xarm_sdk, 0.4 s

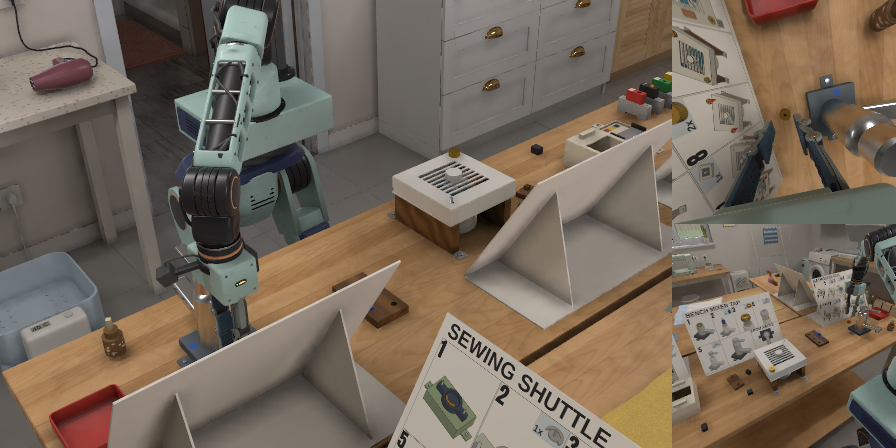R 557 -359 76, -1 1 -100, -100 -3 1, 35. Base. Camera 1465 -778 921, -70 48 -54, 59 81 -5
arm.set_servo_cartesian([556.7, -359.2, 76.1, 179.2, 0.5, -88.3])
arm.set_gripper_position(219)
base.move(0.0, 0.0, 0.0)

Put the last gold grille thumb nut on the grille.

arm.set_servo_cartesian([556.2, -358.4, 51.8, 179.5, 0.2, -88.3])
